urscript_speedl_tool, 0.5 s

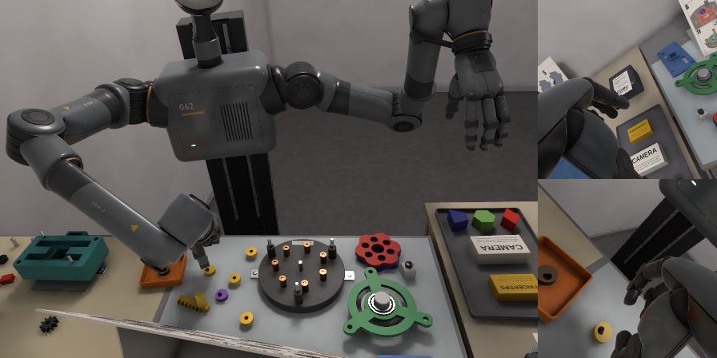R -212 601 573, 1 100 -1, -11 1 99, 18, tips 17 23 108, 26 70 109, 6 44 75, -13 40 67. L 329 382 635, 0 100 0, -3 0 100, 96, tips 17 13 122, 29 -106 123, 6 -107 125, -18 -107 121. Base. Camera 663, -7 58 81, 99 12 0

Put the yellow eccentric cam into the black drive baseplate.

speedl(in_tool([0.001, 0.004, 0.104, 0.01, 0.00, -0.11]), a=5) # right
rq_move(208) # right
set_thumb([0.000, 0.000, 0.000]) # right
set_index([0.000, 0.000, 0.000]) # right
set_middle([0.000, 0.000, 0.000]) # right
set_ring([0.000, 0.000, 0.000]) # right
speedl(in_tool([0.000, 0.000, 0.000, 0.00, 0.00, 0.00]), a=5) # left
rq_move(0) # left
set_thumb([0.000, 0.000, 0.000]) # left
set_index([0.000, 0.000, 0.000]) # left
set_middle([0.000, 0.000, 0.000]) # left
set_ring([0.000, 0.000, 0.000]) # left
set_base([0.000, 0.000, 0.000])
